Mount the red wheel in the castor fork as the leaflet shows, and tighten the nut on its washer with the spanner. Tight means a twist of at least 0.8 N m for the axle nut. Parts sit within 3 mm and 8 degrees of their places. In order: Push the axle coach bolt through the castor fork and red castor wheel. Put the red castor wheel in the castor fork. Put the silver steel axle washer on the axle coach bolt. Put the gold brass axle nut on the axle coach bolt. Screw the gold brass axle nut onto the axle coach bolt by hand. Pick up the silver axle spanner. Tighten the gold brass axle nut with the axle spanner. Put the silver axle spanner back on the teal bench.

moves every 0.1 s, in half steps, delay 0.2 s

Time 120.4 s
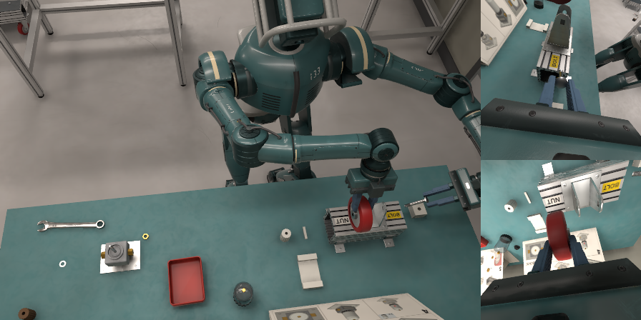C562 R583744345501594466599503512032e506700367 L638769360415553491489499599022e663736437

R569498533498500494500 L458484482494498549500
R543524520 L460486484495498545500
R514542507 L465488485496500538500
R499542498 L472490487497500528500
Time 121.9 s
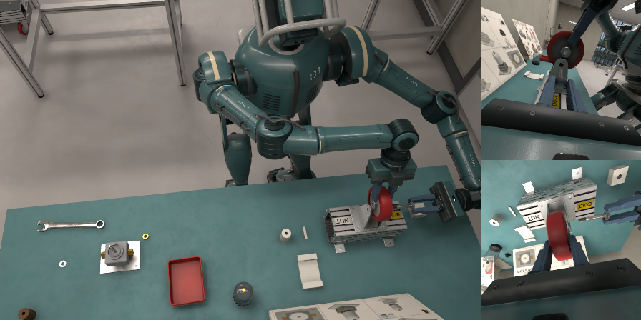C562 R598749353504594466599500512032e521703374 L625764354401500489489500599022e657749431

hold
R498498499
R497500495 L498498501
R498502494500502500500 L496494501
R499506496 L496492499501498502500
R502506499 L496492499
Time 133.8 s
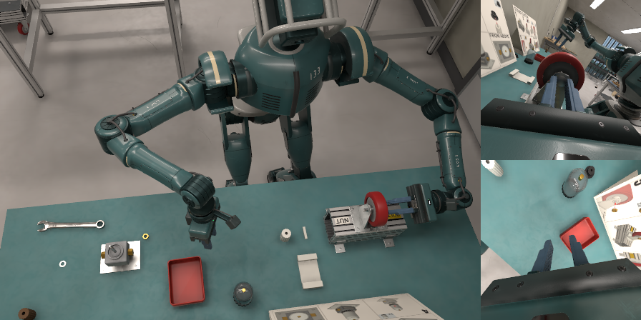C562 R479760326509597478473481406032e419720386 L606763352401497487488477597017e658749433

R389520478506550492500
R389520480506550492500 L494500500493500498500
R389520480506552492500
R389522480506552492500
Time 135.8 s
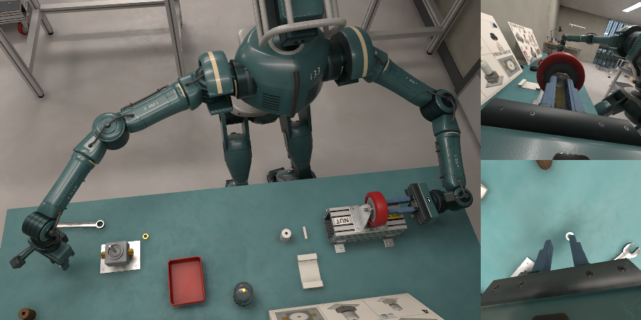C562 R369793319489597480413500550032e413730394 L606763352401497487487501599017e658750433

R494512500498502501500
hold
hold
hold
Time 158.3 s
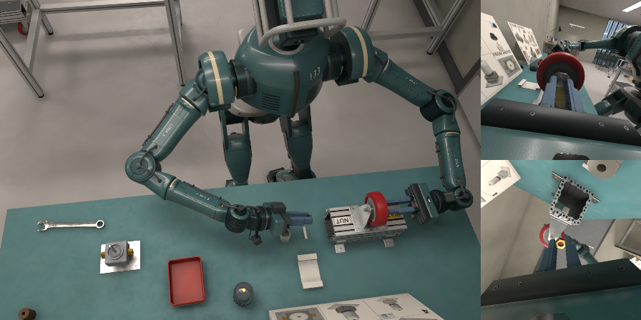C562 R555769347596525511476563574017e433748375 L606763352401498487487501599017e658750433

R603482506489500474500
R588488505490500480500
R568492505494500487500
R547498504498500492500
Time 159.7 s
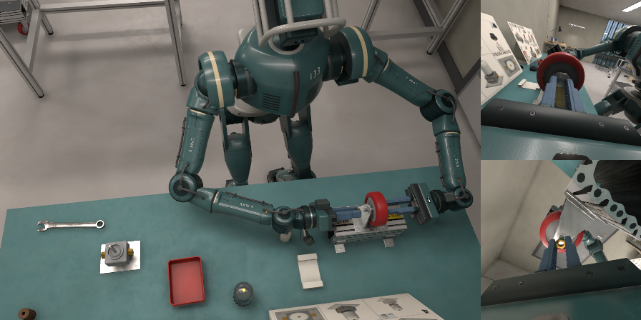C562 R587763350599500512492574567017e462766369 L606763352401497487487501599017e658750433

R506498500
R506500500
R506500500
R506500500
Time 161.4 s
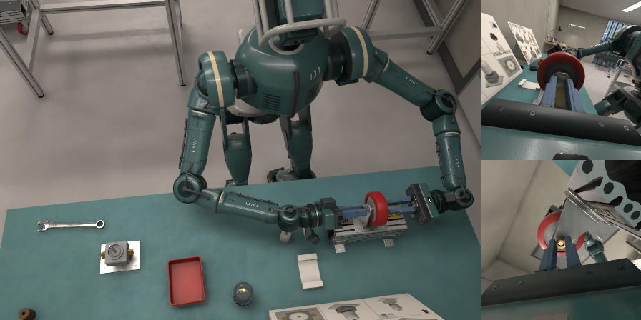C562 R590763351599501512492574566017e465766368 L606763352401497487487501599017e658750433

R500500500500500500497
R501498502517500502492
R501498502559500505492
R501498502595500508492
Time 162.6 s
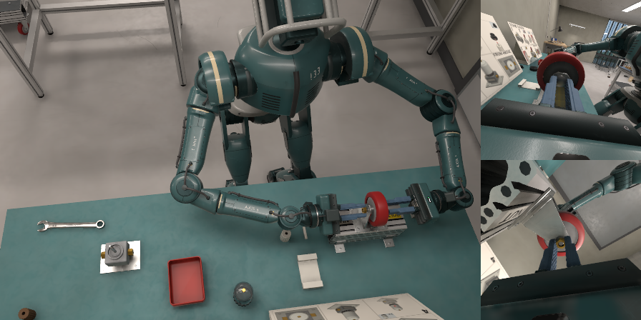C562 R590763351599501512490448585016e464755363 L606763352401497487487501599017e658750433

R502496501610498510500
R502496501610498510500
R502496501608498509500
R503494503610498508500e511460489
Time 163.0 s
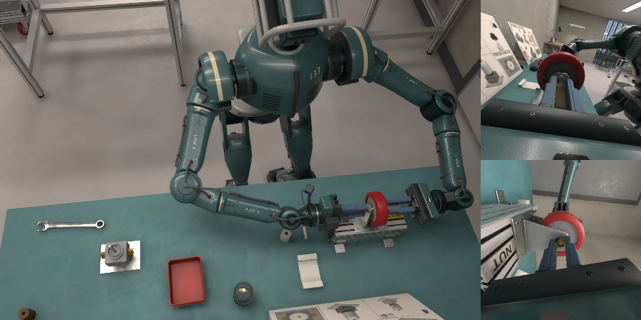C562 R590763351599501511498402521016e464749361 L606763352401497487487501599017e658750433

R505494503610498510500e521438484
R505494503593498508515e521428484
R505494503551498503508
R502500499e512484497
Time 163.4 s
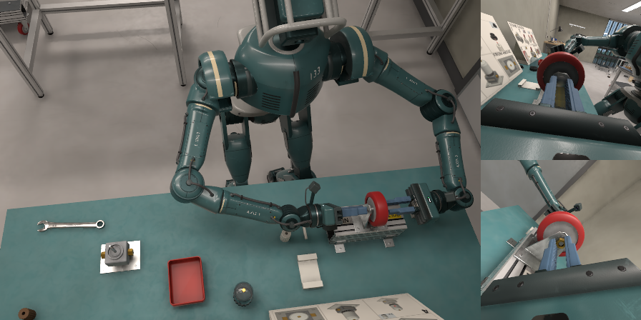C562 R590764351599501511507417444016e466740359 L606763352401498487487501599017e658750433

R499500498502500499500e500490500
R498502501483500498500e500496500
R498502501440502493500
R498498499402502489500
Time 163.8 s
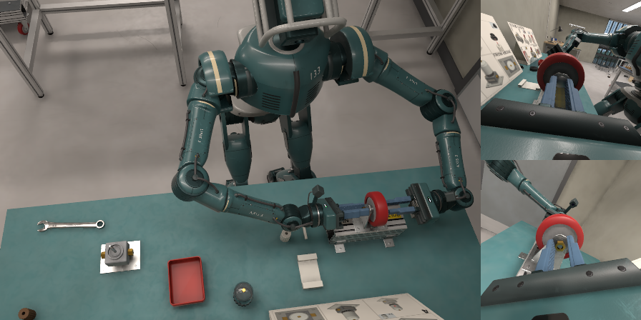C562 R591763351599500512508432427024e468733358 L606762352401498487487501599017e658750433

R498502499387502489500
R499500498385502487500
R499500498387502487500
R498498499387502487500
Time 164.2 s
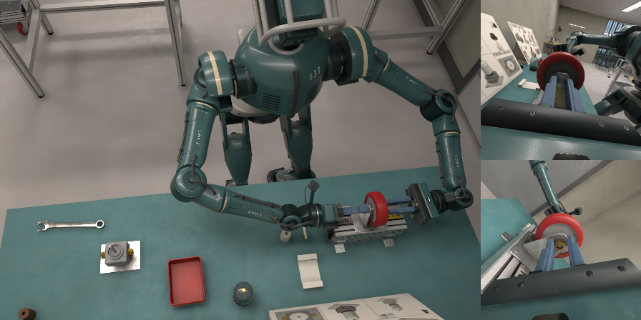C562 R590763351599500512503403477024e466738358 L606763352401497487487501599017e658750433

R498498499387502489500
R500500500387502489500
R500500500387502487500
R500502500387502487500
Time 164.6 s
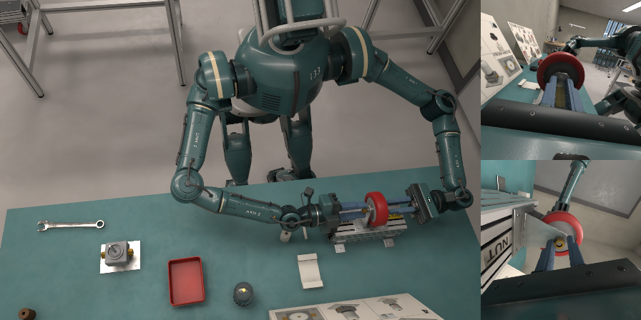C562 R590763351599500512493418556024e465745360 L606763352401497487487501599017e658750433

R500502500387502487500
R500502500387502489500
R500502500387502489500
R498500501385502489500
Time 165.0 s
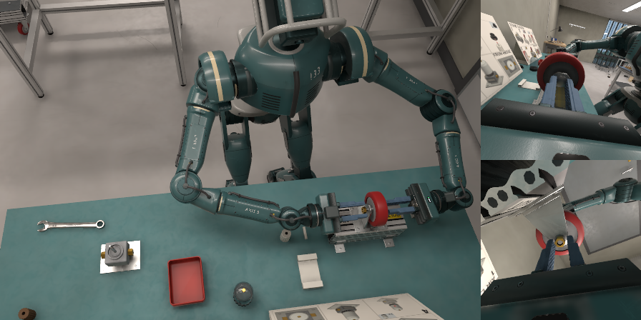C562 R590763351599499512488486598024e464752362 L606763352401497487487501599017e658750433

R500502500385502489500
R500502500387502489500
R500502500387500489500
R498500501387500487500
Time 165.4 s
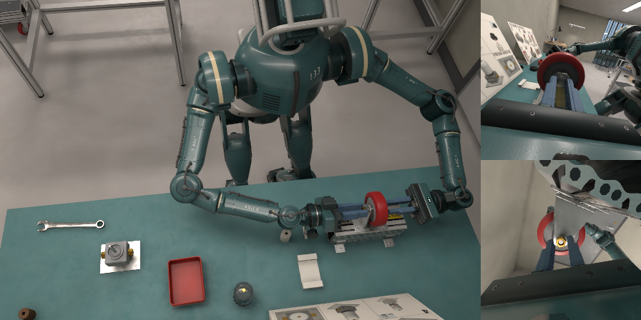C562 R590763351599500511491565576024e463757364 L606763352401497487487501599017e658750433

R500502500387500487500
R500502500387502489500
R500500500387502489500
R500500500387500489500
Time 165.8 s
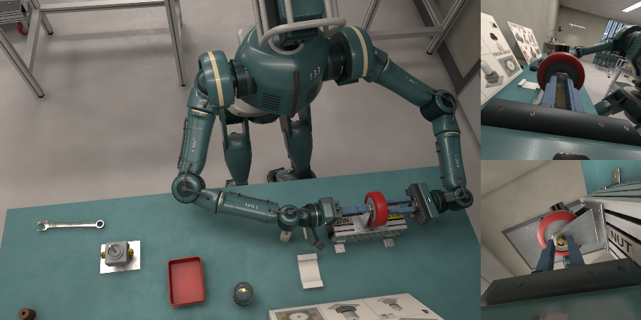C562 R590763351599500512500600504024e464764367 L606763352401497487487501599017e658750433

R500502500387500489500
R500502500387500487500
R500502500387500487500
R499502498387502489500
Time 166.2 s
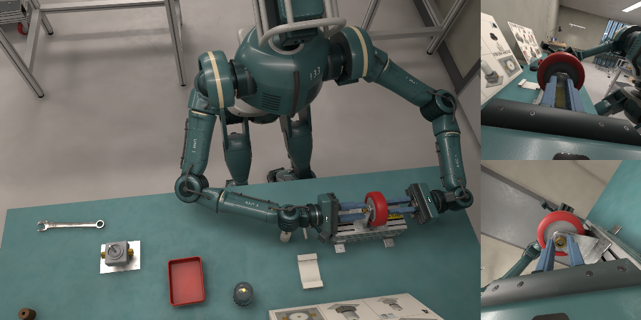C562 R590763351599500512508570429024e466770371 L606763352401497487487501599017e658750433

R500500500387502489500
R500500500387500489500
R500500500385500489500
R500502500402500491500
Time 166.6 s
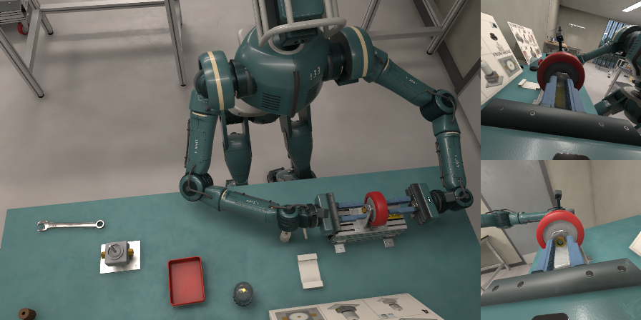C562 R590763351599500511511495401024e468776375 L606763352401497487487501599017e658750433

R501500502445500494500
R500500500
hold
hold
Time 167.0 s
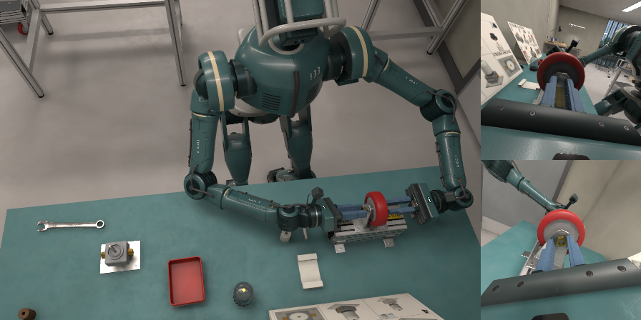C562 R590763351599500511509435424024e471780378 L606763352401497487487501599017e658750433

hold
R500500500500500500491
hold
hold
R501502502500498500494
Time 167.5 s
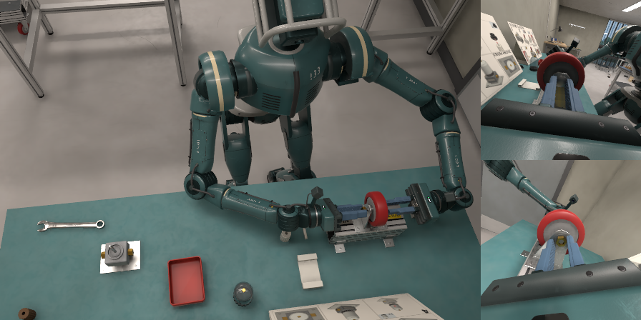C562 R590763351599500511508434425020e471780378 L606763352401497487487501599017e658750433

R501502502504498501500
R501502502538498504500
R501500502581498509500
R501500502607498513500
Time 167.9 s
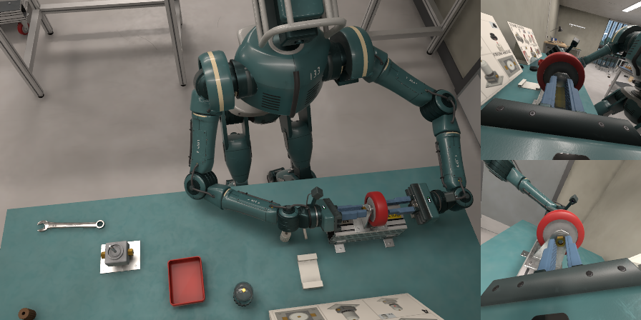C562 R590763351599500511508435424018e471780378 L606763352401497487487501599017e658750433

R501500502613500513500
R501498502613500513500
R500498500613500513500
R502498499615498511500
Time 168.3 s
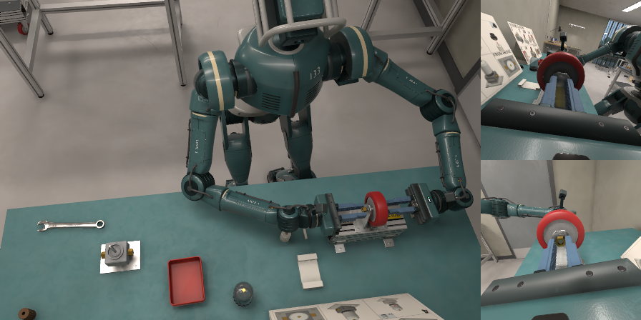C562 R590763351599500512512498401018e469777375 L606763352401497487487501599017e658750433

R502498499615500511500
R502498499613500513500
R502498499613500513500e487458474
R501498498613500513500
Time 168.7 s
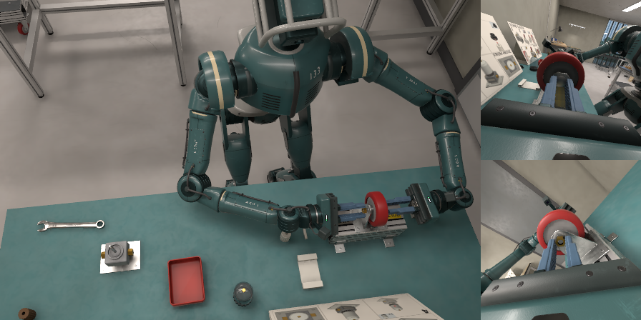C562 R590763351599499513509573432018e467772372 L606763352401497487487501599017e658750433

R502498499613500513500
R502498499613500513500
R502498499613500513500
R502498499613498513500
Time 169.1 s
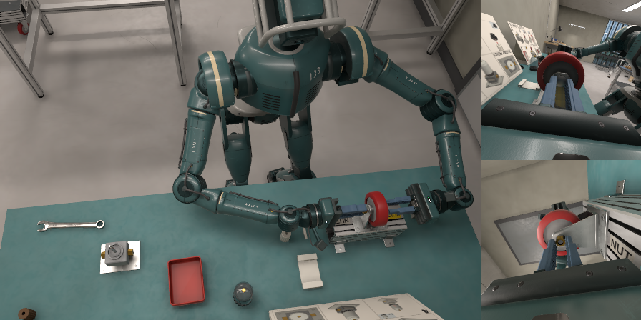C562 R590763351599500512499600508018e464764367 L606763352401497487487501599017e658750433

R502498499613498513500
R502500501613498513500
R502500501613498511500
R502500501613498511500
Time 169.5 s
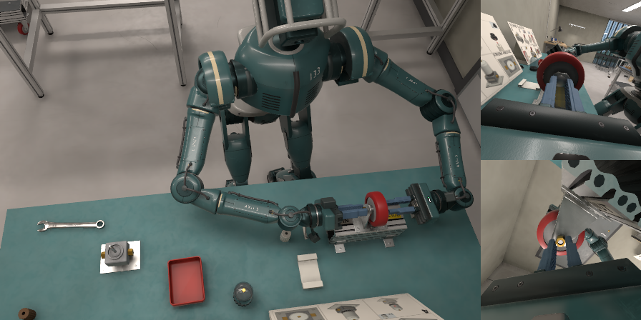C562 R590763351599500512491561579018e464757364 L606763352401497487487501599017e658750433

R503498503613498513500
R503498503613498513500
R503498503613496511500
R503498505613496511500
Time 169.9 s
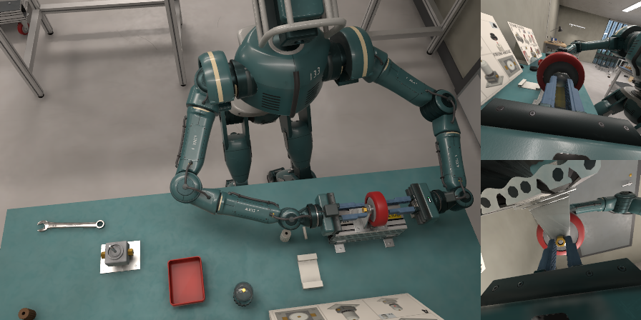C562 R590763351599500511489482598018e464751362 L606763352401497487487501599017e658750433

R503496505613496511500
R503496505613496511500
R503496505615496511500
R504494507612496509500
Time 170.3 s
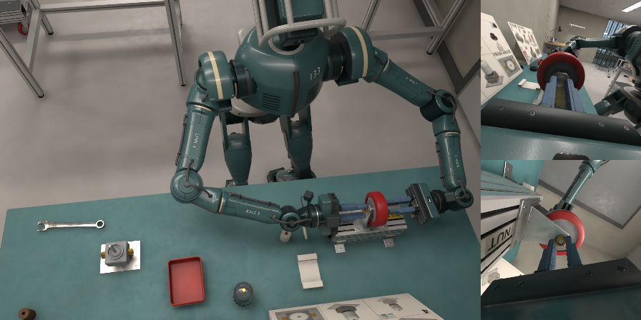C562 R590763350599501511495416553018e464745360 L606763352401497488487501599017e658750433

R504494507614496509500
R504492507615496511500
R504492507610496510500
R506492507576498505500
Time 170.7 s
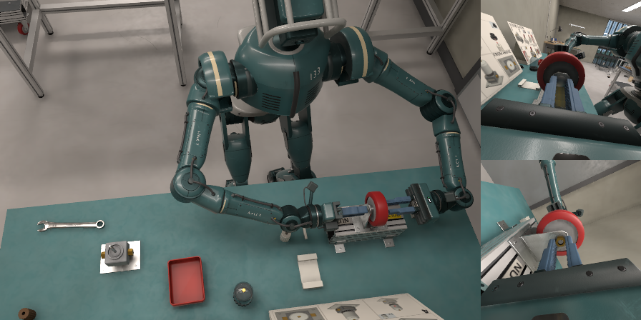C562 R590764350599501511504404473018e466738358 L606763352401497488488501599017e658750433

R506492507533498499500
hold
hold
R500500500500500500500
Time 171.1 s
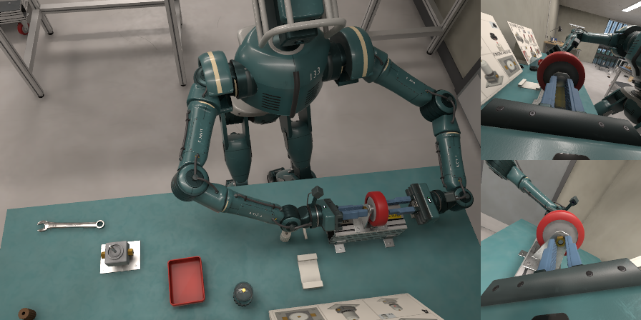C562 R590764350599501511509433427018e468733358 L606763352401498488488501599017e658750433

hold
hold
hold
R501498502500500500515
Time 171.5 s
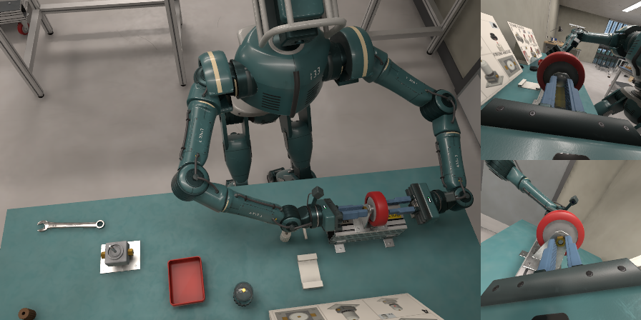C562 R590764350599501511509433426018e468733358 L606763352401498487487501599017e658750433

R503496503498500499506
R503494503
R503494503469498494500e504490499
R501494502423498490500
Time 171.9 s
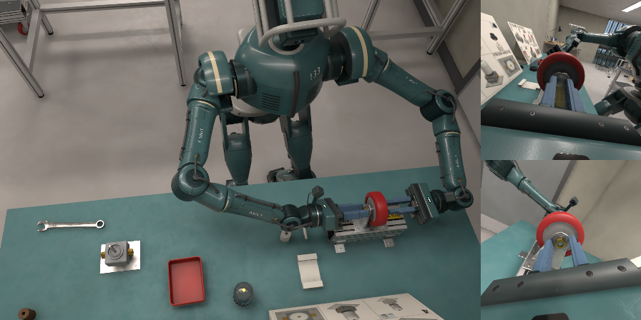C562 R591763351599500511509433427026e468733358 L606763352401497487487501599017e658750433

R501498502393500485500
R500502500386502485500
R499502498387504487500
R499500498387504487500
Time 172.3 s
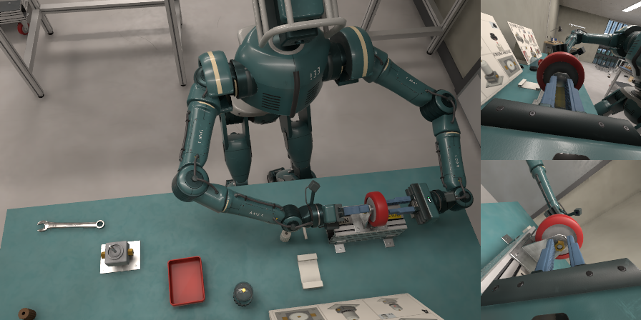C562 R591763351599499513502403474025e468735358 L606763352401497487487501599017e658750433

R498498499384504485500
R498498499384502485500
R500500500387502487500
R500500500389504486500
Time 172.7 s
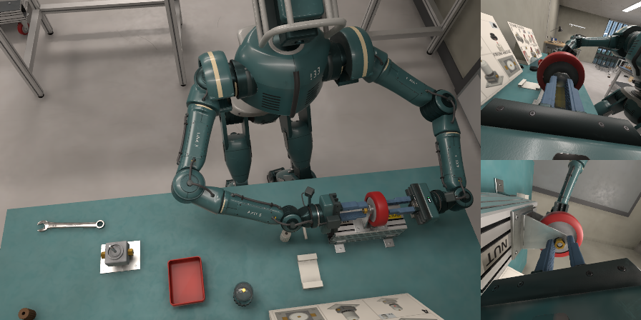C562 R591763351599499512492416554025e466743359 L606763352401497487487501599017e658750433

R498502501387504487500
R498502501387502487500
R500502500387502487500
R500502500387502487500
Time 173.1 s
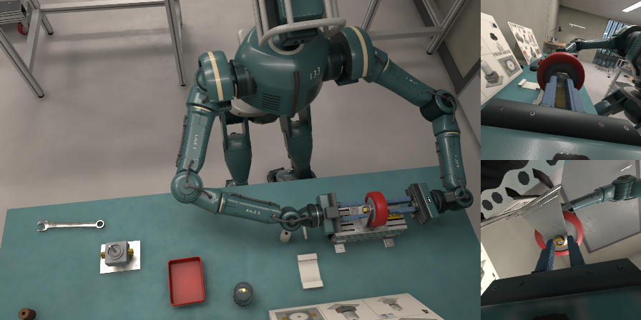C562 R591763351599499512488484598024e464749361 L606763352401497487487501599017e658750433

R500502500387504487500
R500502500387504487500
R500502500387502487500
R500500500387502489500
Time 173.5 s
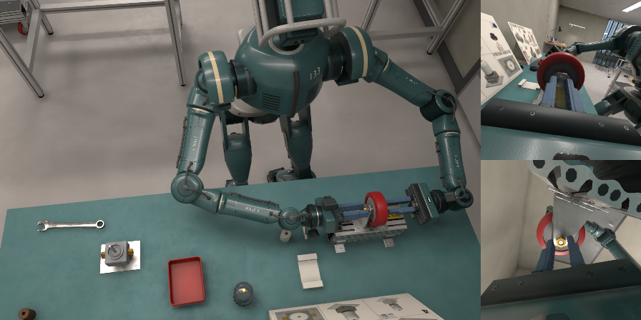C562 R591763351599499512491562578024e464756363 L606763352401497487487501599017e658750433

R500502500387502487500
R500500500387502487500
R500502500387502487500
R500500500387502487500
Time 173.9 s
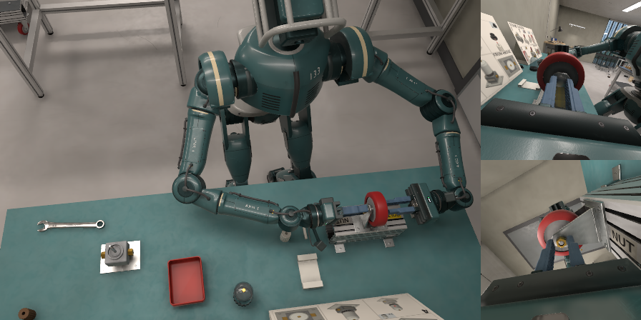C562 R591763351599499513500600507024e464762366 L606763352401497487487501599017e658750433

R500502500389502486500
R500502500389502486500
R500502500387502487500
R500500500387502487500
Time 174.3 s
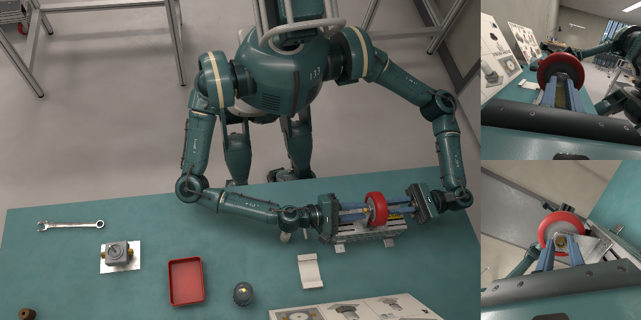C562 R591763351599499513510572432024e466769370 L606763352401497487487501599017e658750433

R500500500387502487500
R500502500387502487500
R498502501387502489500
R500500500387502489500
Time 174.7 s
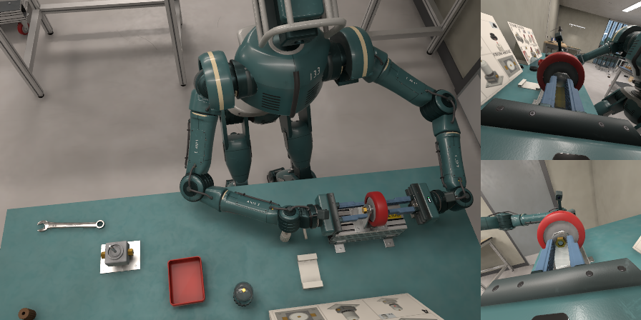C562 R591763351599499512512497401024e468775374 L606763352401497487487501599017e658750433

R500500500414500490500
R500502500459500494500
hold
hold
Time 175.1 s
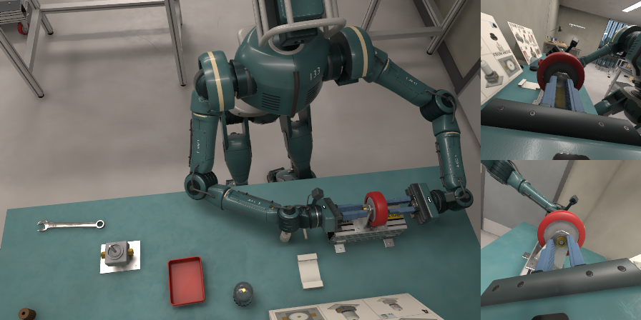C562 R591763351599499513509434425024e471780378 L606763352401497487487501599017e658750433

R500500500502500501490
hold
R500500500500500500500
R501502502
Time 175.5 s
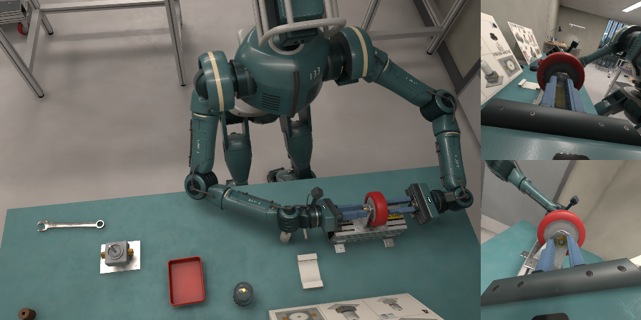C562 R591763351599499512508434426020e471780378 L606763352401497487487501599017e658750433

hold
R501502502530498504494
R501502502575500511500
R501500502607500515500
R501500502616498515500
